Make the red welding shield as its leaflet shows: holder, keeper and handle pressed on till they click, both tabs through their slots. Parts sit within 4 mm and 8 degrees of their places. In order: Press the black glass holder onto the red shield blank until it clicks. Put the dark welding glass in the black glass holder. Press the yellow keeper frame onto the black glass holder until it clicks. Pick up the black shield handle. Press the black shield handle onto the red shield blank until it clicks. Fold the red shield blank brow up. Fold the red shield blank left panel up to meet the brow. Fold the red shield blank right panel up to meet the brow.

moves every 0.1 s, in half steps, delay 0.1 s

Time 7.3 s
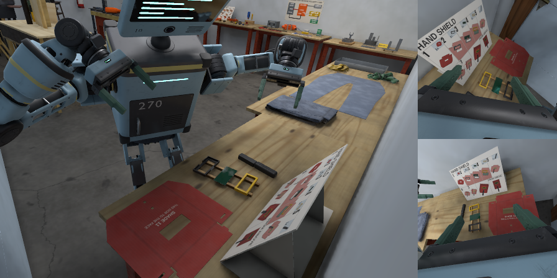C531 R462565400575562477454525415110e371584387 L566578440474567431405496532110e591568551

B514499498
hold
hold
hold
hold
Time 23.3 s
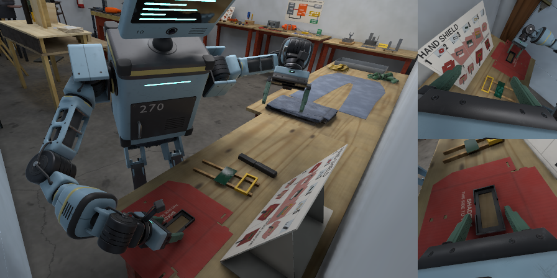C531 R484657377548564560578499438074e397621391 L567577438474567430405496532110e593568547

R500482500
R503464501
R514452521
R528450543500498500500
R544462563500496500500
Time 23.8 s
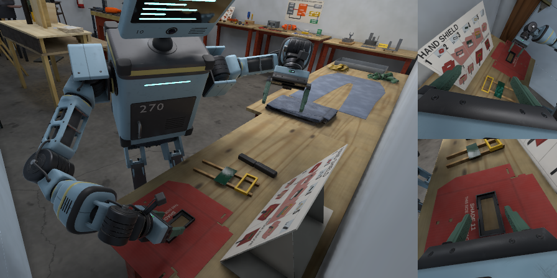C531 R486649380548564560579499438074e397618390 L567577438474567430405496532110e592568547

R554478578500496500500
R557488588500494500500
R556492586
R558494585502496499500
R556496586502494499500
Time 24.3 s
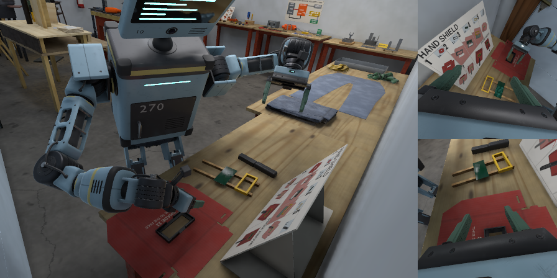C531 R501644401545565562581499441074e406622392 L567577438474567430405496532110e592568547

R556502586
R559504587500496500500
R556508586500494500500
R556510584
R555514582500496500500
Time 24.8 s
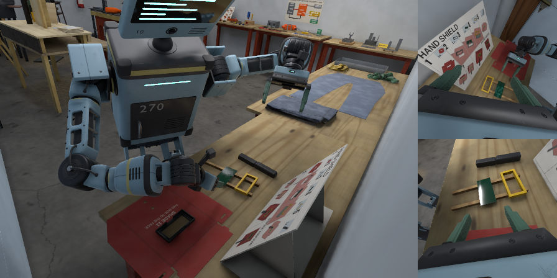C531 R517646425542565564584500446074e421625397 L567577438474567430405496532110e592568547

R550512575500496500500
R540510558
R528508541500498500500
R514504521
hold
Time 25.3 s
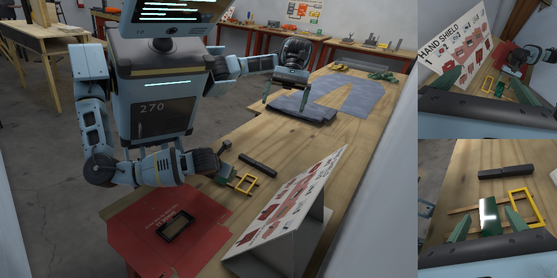C531 R529648441539564565586500448074e431627402 L567577438474567430405496532110e592568547

hold
hold
hold
R502508506
R506516511
R507524512
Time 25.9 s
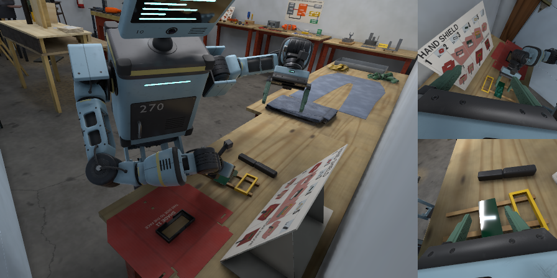C531 R529650442540565565585500448074e432627403 L567577438474567430405496532110e592568547

R506528511
R503528508
R501522502
R500512500
hold
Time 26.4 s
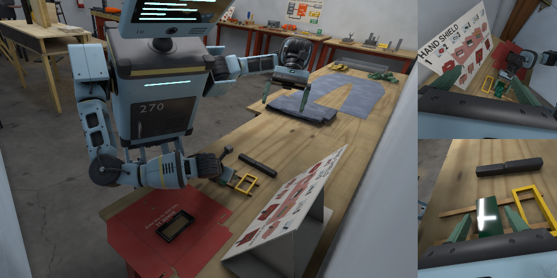C531 R530656444540564565585500448074e432630405 L567577438474567430405496532110e592568547

hold
R500500500502500499470
hold
hold
hold
hold
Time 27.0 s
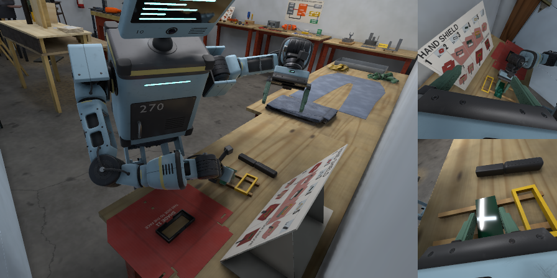C531 R530656444540564566585500448050e432630405 L567577438474567430405496532110e592568547

hold
R500500500498500501492
hold
R500500500500500500500
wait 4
R500484500
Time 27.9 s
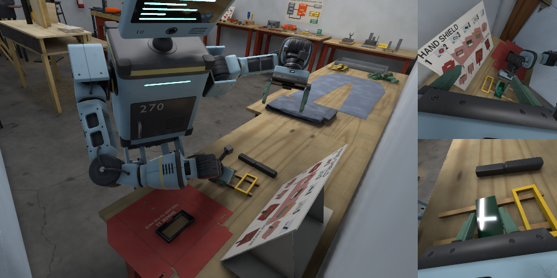C531 R530656444540564566585500448050e432630405 L567577438474567430405496532110e592568547

R499466496
R489452481
R476450462500502500500
R461462440500504500500
R450480425500504500500
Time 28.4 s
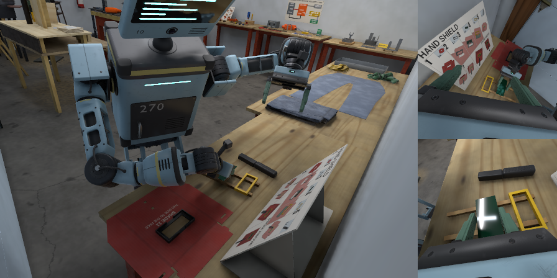C531 R526646438541564565585500447050e427625399 L567577438474567430405496532110e592568547

R444488416502504499500
R444492416500504500500
R446498415500506500500
R447502417
R447506417501504502500
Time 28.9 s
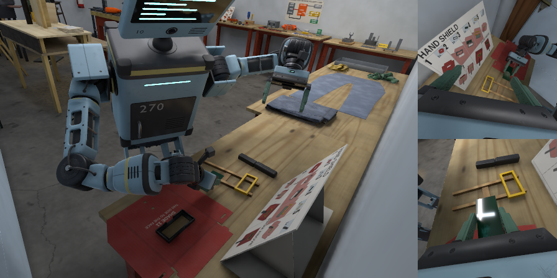C531 R511643415544564563582500443050e411623393 L567577438474567430405496532110e592568547

R446508415501506502500
R446514415
R445518418500504500500
R449520423500504500500
R453520428500504500500
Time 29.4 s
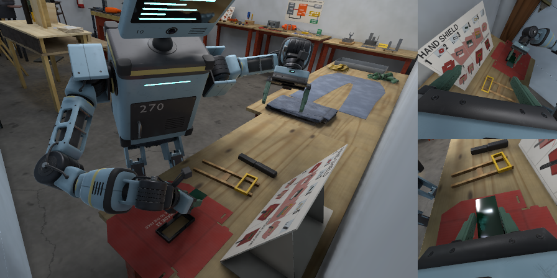C531 R496647392547564561580500439050e400620391 L567577438474567430405496532110e592568547

R463514443500504500500
R475510460
R486506479
hold
hold
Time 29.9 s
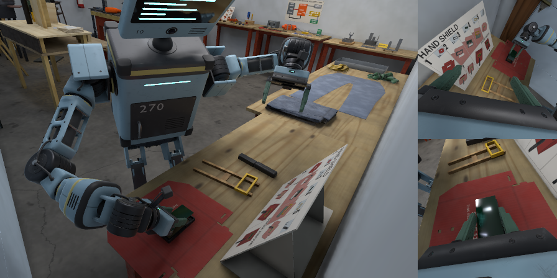C531 R488650381548564560578500438050e397619390 L567577438474567430405496532110e592568547

hold
hold
R500502500499502504500
R500506500501502510500
R500510500503500514500
R500512500502500516500
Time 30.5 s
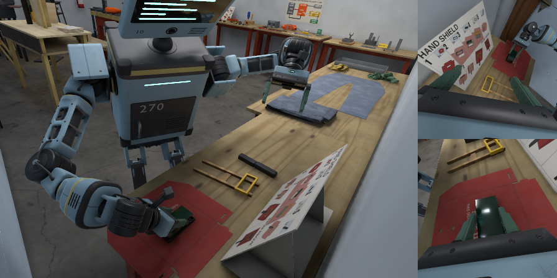C531 R488651381544566561578505437050e399618390 L567577438474567430405496532110e592568547

R499510498501502515500
R498508501501500510500
R498510501500500506500
R500512500
hold
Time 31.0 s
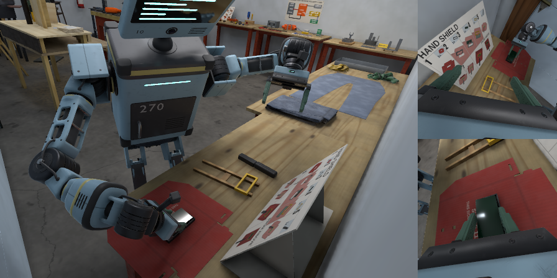C531 R488653381539569561577513437050e401617389 L567577438474567430405496532110e592568547

R501502502
R504500505
R506500506502500499500
R504502505505500496500
R501504502507500495500
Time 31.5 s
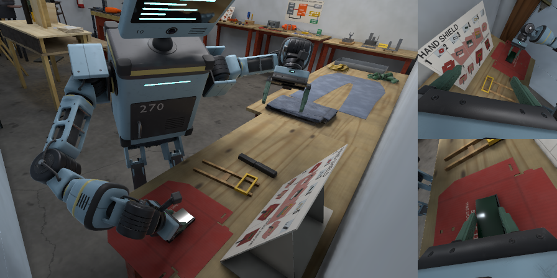C531 R489654382540568562577513437050e402618389 L567577438474567430405496532110e592568547

R500504500507500495500
R502502499505500496500
R505502496503500497500
R507500495
R505502496496500495500
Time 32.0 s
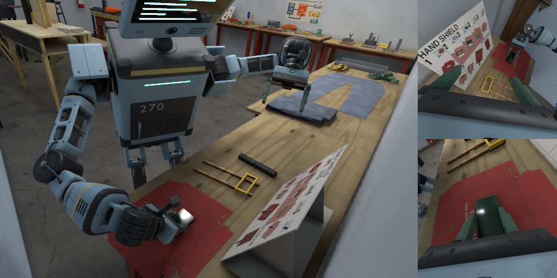C531 R490655382542564565577513438050e403619390 L567577438474567430405496532110e592568547

R502504499492500490500
R500504500492500488500
R500502500492500488500
R498506501493500492500
R498508501496500495500
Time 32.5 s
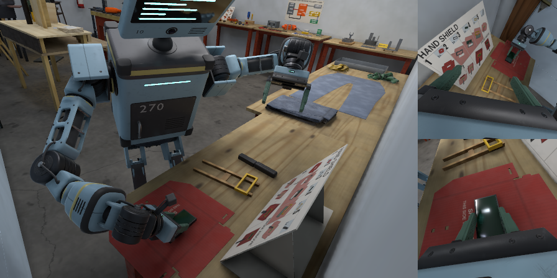C531 R490656382548565560578501437050e399621391 L567577438474567430405496532110e592568547

R500506500
hold
hold
hold
R500500500500500500525
hold
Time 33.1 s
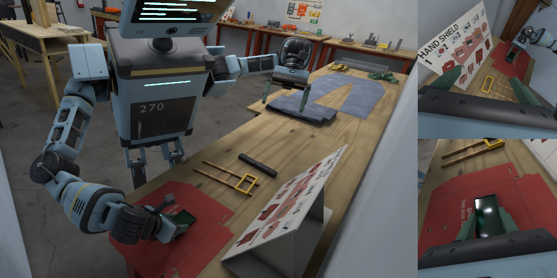C531 R490657382548564559578500437055e399621391 L567577438474567430405496532110e592568547

hold
hold
R500490500
R500474500
R509458507
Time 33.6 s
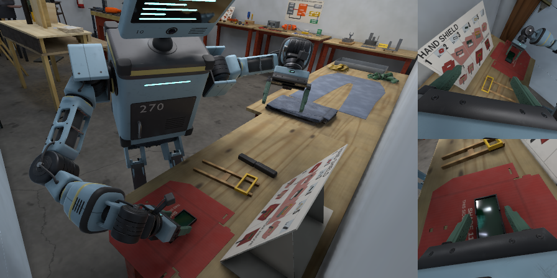C531 R490655382548564559578500437075e399621391 L567577438474567430405496532110e592568547

R526448520
R548454538500496500500
R566472555
R575486562500496500500
R576490564500494500500
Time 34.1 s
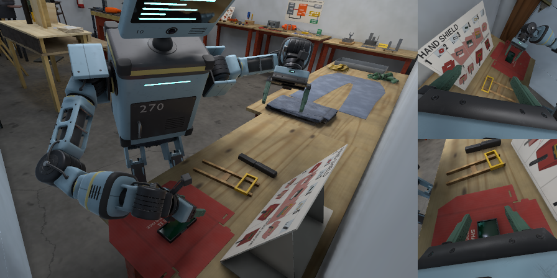C531 R504645393547564561579500439075e408619390 L567577438474567430405496532110e593568547

R576492564500494500500
R579494565500496500500
R579500565500496500500
R579502565500496500500
R576508564500496500500
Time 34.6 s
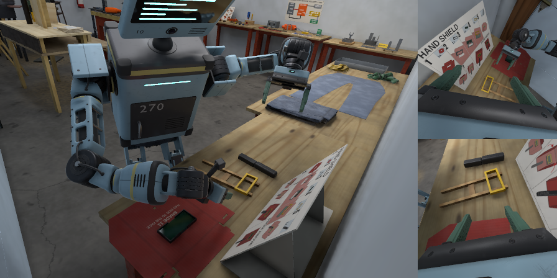C531 R525644410543565563582500443075e428619395 L567577438474567430405496532110e592568547

R576510564499494498500
R574512563499494498500
R570512560500496500500
R561512550500498500500
R545508537500498500500
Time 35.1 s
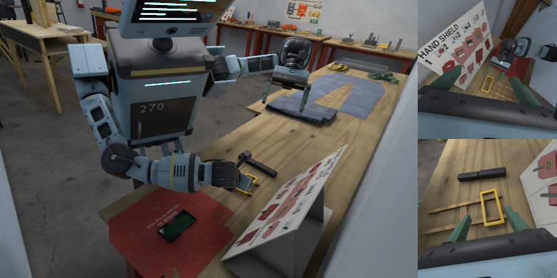C531 R545647426540564565585501447075e447617404 L567577438474567430405496532110e592568547

R527506522
hold
hold
hold
R500500500
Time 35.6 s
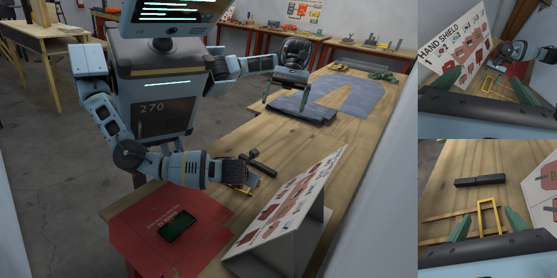C531 R549648429540564566585501448075e451616407 L567577438474567430405496532110e592568547

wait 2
R503514509
R504526518497500499500
R503532514
R502528506
R500520500
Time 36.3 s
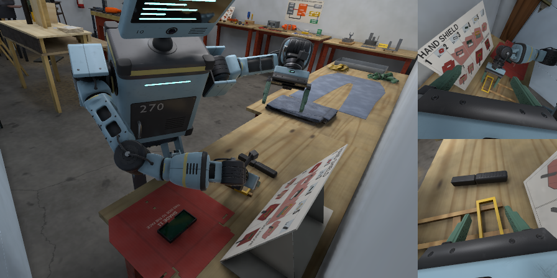C531 R549654432540565565585500448075e452618409 L567577438474567430405496532110e592568547

R500506500
hold
R500500500500500500460
R500500500500500500460
R500500500500500500460
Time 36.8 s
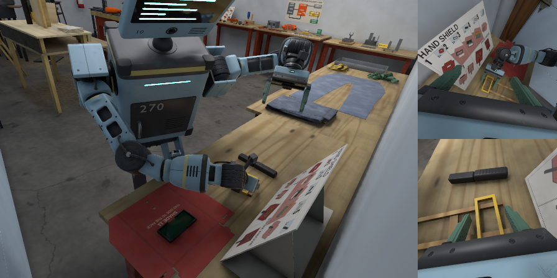C531 R549655432540565565585500448065e452618409 L567577438474567430405496532110e592568547

R500500500500500500460
R500500500500500500490
R500500500500500500490
R500500500500500500490
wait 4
R500482500
R497462497
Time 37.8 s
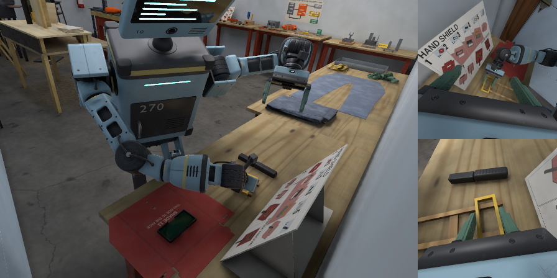C531 R549654432540565565585500448050e451618409 L567577438474567430405496532110e592568547

R481450483
R463450467502502499500
R443464448502504499500
R428480437501504502500e431512461
R423490432501504502500
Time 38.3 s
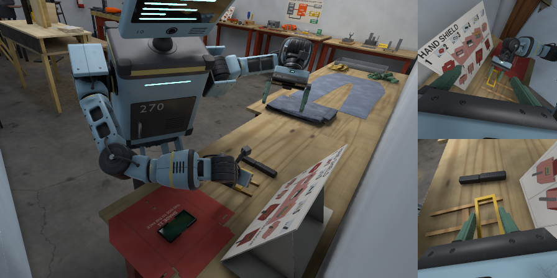C531 R537643421542565564584500446050e439617399 L567577438474567430405496532110e592568547

R421492433500504500500
R421494433502504499500
R423500432502504499500
R423506432501504502500
R423508432501504502500
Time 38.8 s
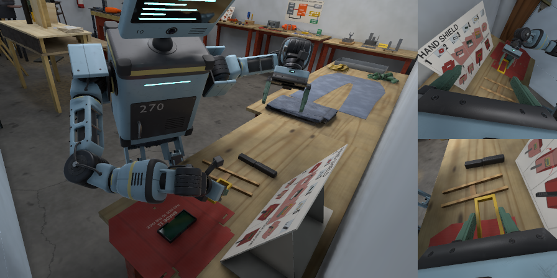C531 R516642403545565562581500442050e418619392 L567577438474567430405496532110e592568547

R422512430500504500500
R423518434500504500500
R424520436500504500500
R432518440500504500500
R446514451
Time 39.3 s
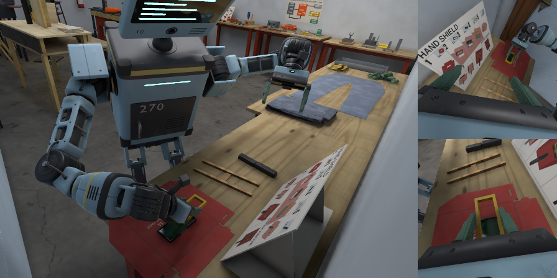C531 R495646385548564560579499438050e402619390 L567577438474567430405496532110e592568547

R463510467501502502500
R481506483
R494502496
hold
hold
hold
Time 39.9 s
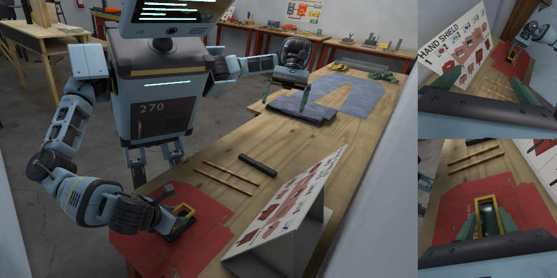C531 R490648381548565560578500438050e399618390 L567577438474567430405496532110e592568547

R501504502503500501500
R501508502508502504500
R501514504513502506500
R504516505515502507500
R504514505513500506500
R501512504508500505500
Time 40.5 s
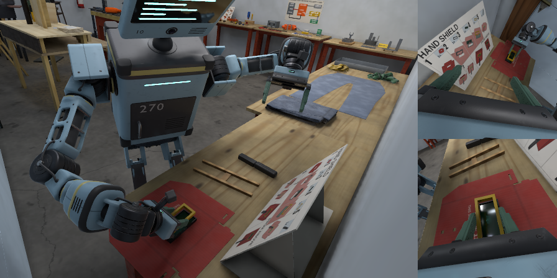C531 R490651382546560565577510437050e402619390 L567577438474567430405496532110e592568547

R501512502505500502500
R500512500
R498508501
R497504499
R496502495
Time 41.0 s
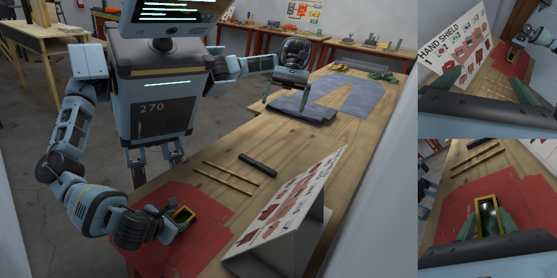C531 R490653382545559567577513438050e403620391 L567577438474567430405496532110e592568547

R495500491
R495502493497500503500
R497504499493500505500
R500504500491500505500
R502502499493500505500
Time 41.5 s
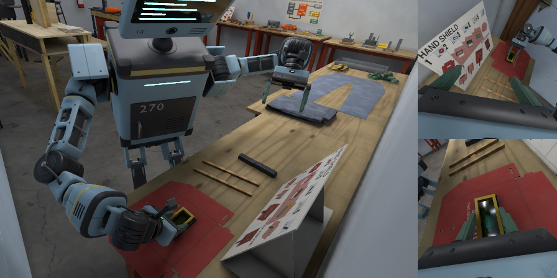C531 R489654381543562565577513437050e403619390 L567577438474567430405496532110e593568547

R505502496
R509502495
R508502497496500495500
R502502499492500490500
R498504501492500488500
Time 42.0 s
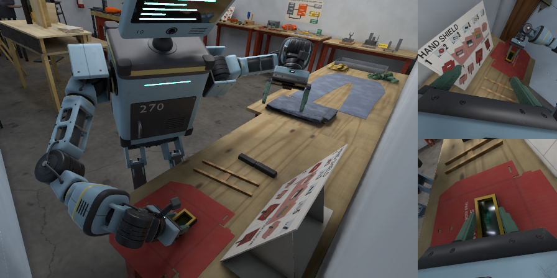C531 R491655380544564563577509437050e403619390 L567577438474567430405496532110e593568547

R498506501492500488500
R500504500493500492500
R500502500496502495500
hold
hold
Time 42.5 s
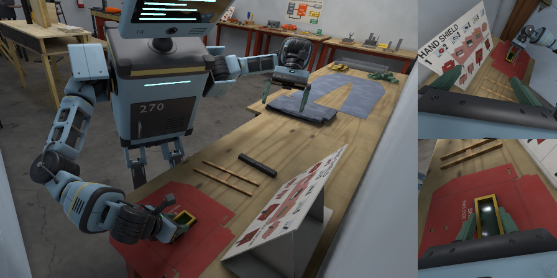C531 R490656380549565558577499436050e399621391 L567577438474567430405496532110e593568547

hold
R500506500
R500512500
R500520500
R500524500
R500526500
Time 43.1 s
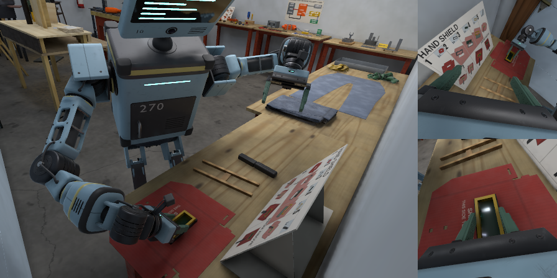C531 R490656380550564559577499436050e400621391 L566577438474567430405496532110e592568547

hold
hold
R500512500 L497506499501506497500
R498502501499500503525 L491512499501514496497
R500500500 L484520502502522495500
L477526506502528493500
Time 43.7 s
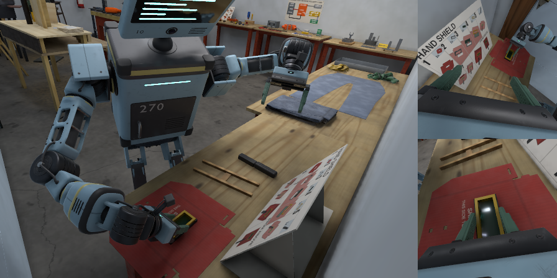C531 R490656380549564559577500436059e399621391 L565579438471568433408498539107e593568546

L476530511501532491497
R500496500 L476532511502534489495e507504489
R500486500 L476532511502536489500
R499470498 L477536513503536490500
R500450487 L480534516503534490500
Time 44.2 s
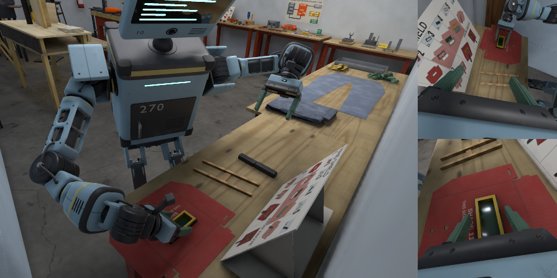C531 R490654380549564559577499436075e399620390 L559588441458572445424506565102e594569544

R499440473 L481536519503534490495
R500446451 L483536519503534490500
R500458441 L485538518502534489500
R500470447 L488538519502536489500
R500480464 L488538521503536490496
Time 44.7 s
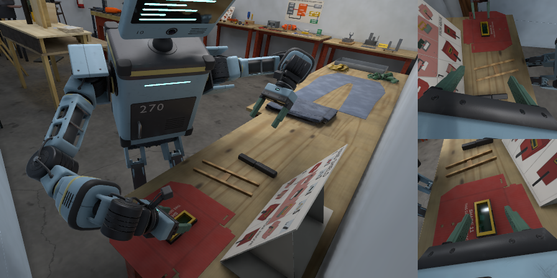C531 R490640370549564559577499436075e404612386 L554598446451578461450511586097e594569541

R500492483 L491538522503534490500
R501498496 L494538524502534489497
L496538525502534489500
L498536524503534490500
L500536523503534490500
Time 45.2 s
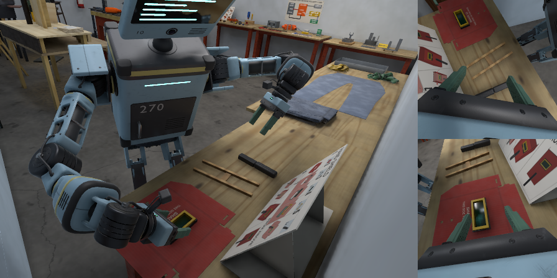C531 R490638366549564559577499436075e406610385 L552608452449584480482513598090e595569538

L504538522502534489495
L506538521502534489500
L506536523502534489500
L508536523502534489500
L508536523505534490496
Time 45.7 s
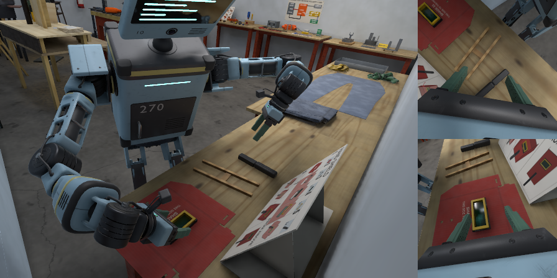C531 R490638366549564559577499436075e406610385 L553618458454589497515511598085e596570534

L508536523505534490500
L511534524502534489497e502496489
L511532524500534489500
L511532524502534489500
L511538524503536490500
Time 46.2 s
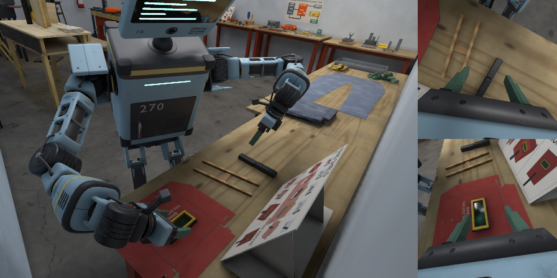C531 R490638366549564559577499436075e406610385 L556628464465593512547506588078e597570531

L510544522503534490497
L509560518501526491500
L507572512500518494500
L503566508e502510489
L501548502
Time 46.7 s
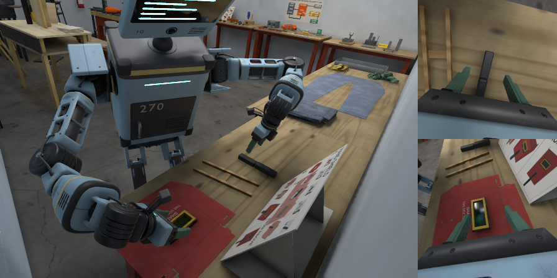C531 R490638366549564559577499436075e406610385 L558644469477595521567500574075e597573527

L502524499
L500508500500500500500
hold
hold
hold
L490504508
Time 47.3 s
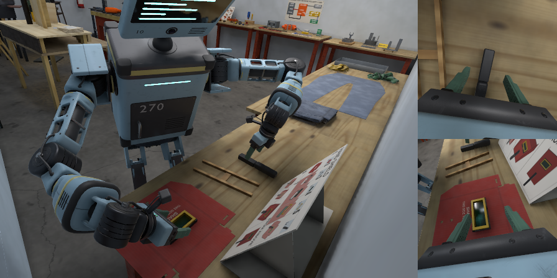C531 R490638366549564559577499436075e406610385 L558649469477595521567500574075e597574526

L478508514
L473516518
L473522518
L483526512
L493528505
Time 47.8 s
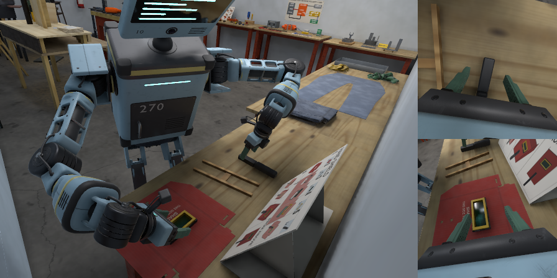C531 R490638366549564559577499436075e406610385 L553653473477595521567500574075e597576527

L500528500
L500526500
hold
L500504500
hold
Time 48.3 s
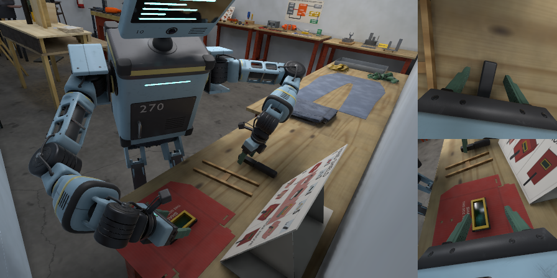C531 R490638366549564559577499436075e406610385 L552658473477595521567500574075e597577525

L500500500499500498460
L500500500499500498460
L500500500500500500460
L500500500500500500460
L500500500500500500460
